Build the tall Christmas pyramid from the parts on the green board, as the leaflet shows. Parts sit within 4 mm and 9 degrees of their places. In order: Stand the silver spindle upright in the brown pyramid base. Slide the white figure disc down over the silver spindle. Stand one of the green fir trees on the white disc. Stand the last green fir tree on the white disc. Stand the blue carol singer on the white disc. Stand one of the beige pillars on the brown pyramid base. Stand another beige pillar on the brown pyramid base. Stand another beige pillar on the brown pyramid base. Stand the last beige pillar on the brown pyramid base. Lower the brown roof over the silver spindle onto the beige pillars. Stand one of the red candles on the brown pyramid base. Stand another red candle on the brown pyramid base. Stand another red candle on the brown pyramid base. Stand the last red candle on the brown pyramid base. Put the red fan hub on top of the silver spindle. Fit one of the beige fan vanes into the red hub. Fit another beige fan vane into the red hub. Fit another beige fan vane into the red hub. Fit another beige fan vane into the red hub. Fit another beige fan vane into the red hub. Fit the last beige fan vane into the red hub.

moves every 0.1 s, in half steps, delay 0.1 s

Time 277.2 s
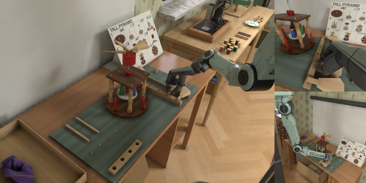C539 R563692495470587460424504564000t520542648i522568650m508553579r487549571e618614422

R490442501500506500500
R477428498500512500500m500501498r500501497
R458418497499520498500
R445414495500528497500
R441410493500532497500
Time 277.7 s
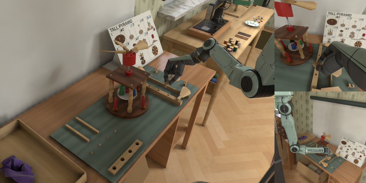C539 R556673495467587464432505573000t520542648i522568650m508554576r487551568e618615415

R443410489502534499500
R444408485502536499500
R449406481500536500500
R453406477500538500500
R457408471500538497500
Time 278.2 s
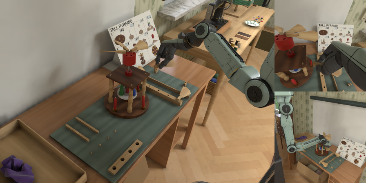C539 R540648492459588478460505592000t520542648i522568650m508554576r487551568e619616405

R457408471500536497500
R457412471499536498500
R450424469499536498500
R443436468500534497500
R433446465500532497500
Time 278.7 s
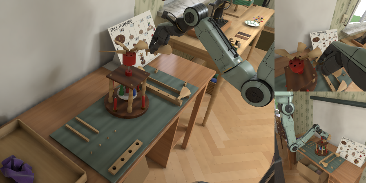C539 R528625484456590494495504600000t520542648i522568650m508554576r487551568e616616407

R427458465500532497500
R444484475499524498500
R470510487499512498500
R492518497
hold
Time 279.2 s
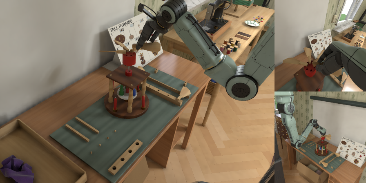C539 R514620478457590503516504599000t520542648i522568650m508554576r487551568e603614412

R503500500
hold
hold
Rt502509498r500501500
hold
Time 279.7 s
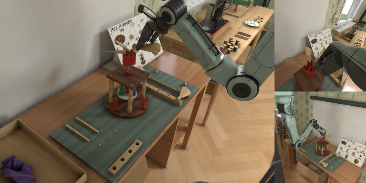C539 R514620478457590503516504599000t520542648i522568650m508554576r487551567e603614412

hold
R500502500496500501500
R500504500493502501500
R500506500493502501500
R501508502496502501500
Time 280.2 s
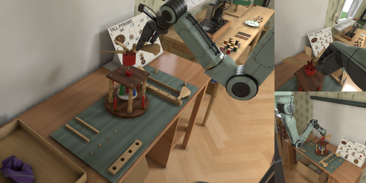C539 R515620478457590500517508598000t520542648i522568650m508554576r487552567e602614412

R501506502
R501506502
R500506500
R498506501
R498506501
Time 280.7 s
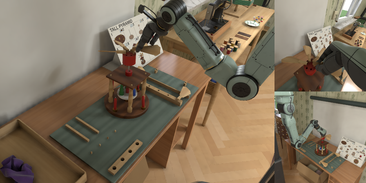C539 R515622478456590499517509598000t520542648i522568650m508554576r487552567e603614412

R500506500
R502504499
R502504499
hold
hold
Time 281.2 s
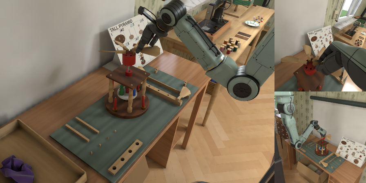C539 R515624478456590499517509598000t520542648i522568650m508554576r487552567e604614412

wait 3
R502506499
R500510497
R500512497
R500512500
R500508500t502509497i501492497
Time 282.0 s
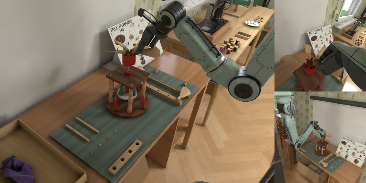C539 R515625478456590499517509598000t520542648i522568650m508554576r487552567e605614411

hold
hold
hold
hold
R501500504500490500500
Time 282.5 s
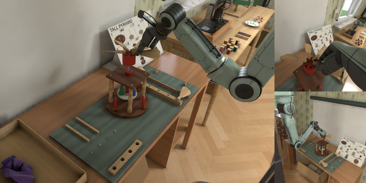C539 R515627478456590499517509598000t520542648i522568650m508554576r487552567e605615411

R499500508500480500500
R499500514500472500500
R499498517500466500500
R499498517500464500500
R497500515500464500500
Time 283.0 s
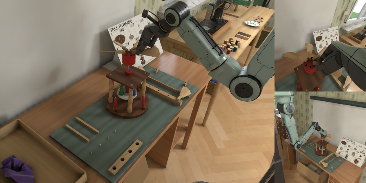C539 R515627480458590491497509600000t521542648i522568650m508554576r487552567e606615412

R495500515500464500500
R493500514498464501500
R493500514500464503500
R492500515501464502500
R491498514500464500500
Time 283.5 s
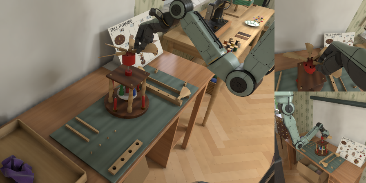C539 R513627483463590476463509592000t521542648i522568650m508554576r487552567e605614418

R491500514500464500500
R489500512500464500500
R488498510500464500500
R488498510500464500500
R488500510500464500500
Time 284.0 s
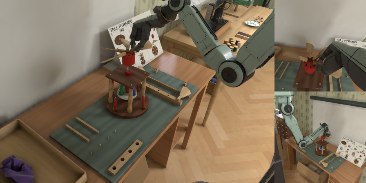C539 R511626486474590465433509574000t521542648i522568650m508554576r487552567e600611427

R487500509500464500500
R485500507500464500500
R487498506500464500500
R485498505500464500500
R484500503500464500500
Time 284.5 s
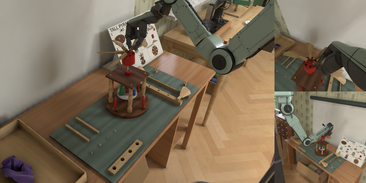C539 R508627488487590458412509547000t521542648i522568650m508554576r487552567e593606438

R484500503500464500500
R484500503500464500500
R484500500500464500500
R483498499500464500500
R483498499500464500500
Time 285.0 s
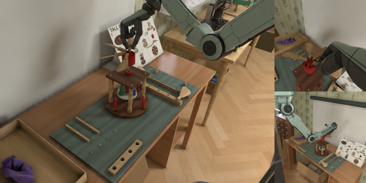C539 R504627489503590456401509514000t521542648i522568650m508554576r487552567e584597449

R485500497500464500500
R485500497500464500500
R485498495500464500500
R485498495500466500500
R489500496500472500500
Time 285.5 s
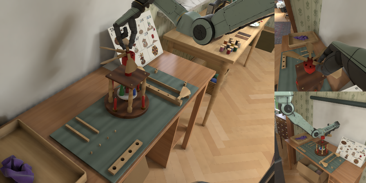C539 R500627488517590460403509479000t521542648i522568650m508554576r487552567e574587457

R493498495501480502500t500509498
R497498497501490502500
hold
hold
R500502500t501507498i501493498
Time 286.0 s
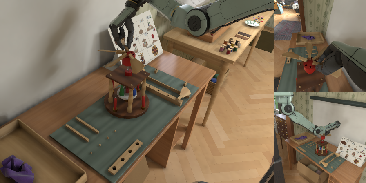C539 R499626487523590463407509463000t520542648i522568650m508554576r487552567e569581460

Rt500502499i500498499
Rt500499500i500501500
hold
R500500500t500499500i500501500
Rt500499500
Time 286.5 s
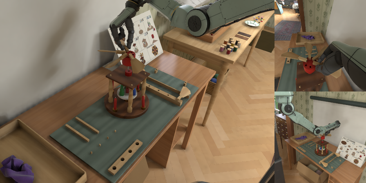C539 R499627487523590463407509464002t520541648i522570650m508554576r487552567e569581460

Rt500497500i499503500
Rt500497500
Rm500500502r500499502
Ri500502500m500499506r500498505
Ri500502500m500499505r500497508
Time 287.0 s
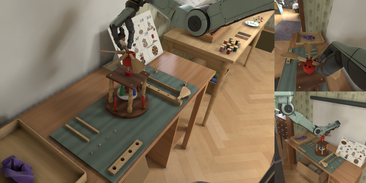C539 R499627487523590463407509464007t520537648i521573650m508554577r487551568e569581460

R498496501i500502500m500499509r500498508
R495482507r500499506
R496466514500502500500m500500506r500500504
R507450520503508500500
R524450527507516499500m500500502
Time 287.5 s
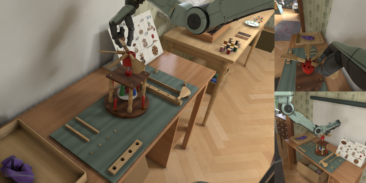C539 R498623489523590463407509464008t520537648i521575650m508552587r487548578e569579461

R543478540510524499500r500500501
R557512557513530499500
R562534565514532501500
R559544571514530501500
R553552568513530499500
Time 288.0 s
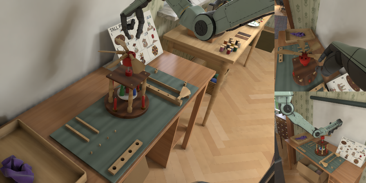C539 R509620502514594468401511488008t520537648i521575650m508552589r487548580e579587461

R547558563514532501500
R534566555516532500500
R522576547516532500500
R506586537517532501500
R495594531517532501500
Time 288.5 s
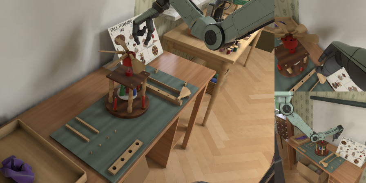C539 R520637519506597477402510519008t520537648i521575650m508552589r487548580e589594457

R486598523516532500500
R482600519516532500500
R480600517517532501500
R480600517517530501500
R479594516515528503500
